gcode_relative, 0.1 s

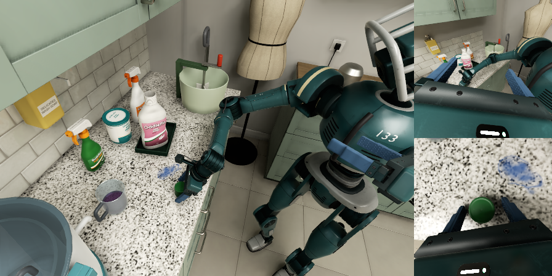R 570 -240 16, 42 -26 -87, -51 -86 1, 80. L 347 73 457, 2 -99 -16, -95 3 -30, 110. Camera 757 191 744, -39 -60 -69, -87 48 8

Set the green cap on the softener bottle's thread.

T1 G91 G1 X0.0 Y0.0 Z0.0 A0.0 B0.0 C0.0 S40.3
